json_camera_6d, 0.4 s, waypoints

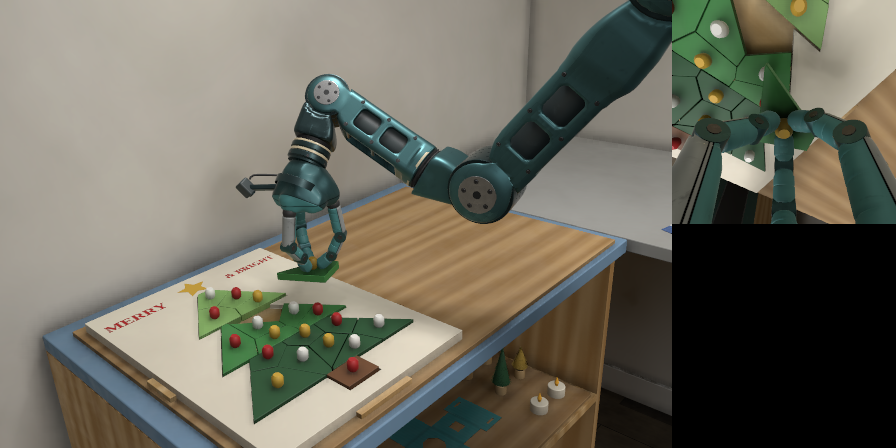R -37 55 1051, 7 92 39, 60 -35 72, 10, tips 0 -13 151, 11 6 152, -12 7 152. Base. Camera 566, -6 -92 -39
{"arm": {"position": [-0.037, 0.055, 1.051], "rotation": [-0.794, -0.187, 0.579, 0.605, -0.347, 0.717], "gripper": 0.010, "thumb": [0.000, -0.013, 0.151], "index": [0.011, 0.006, 0.152], "middle": [-0.012, 0.007, 0.152]}, "base": [0.000, 0.000, 0.000]}

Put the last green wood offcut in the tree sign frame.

{"arm": {"position": [-0.117, 0.091, 1.050], "rotation": [-0.932, -0.092, 0.350, 0.357, -0.381, 0.853], "gripper": 0.000, "thumb": [0.000, -0.002, 0.145], "index": [-0.005, -0.003, 0.142], "middle": [0.003, -0.001, 0.142]}, "base": [0.000, 0.000, 0.000]}
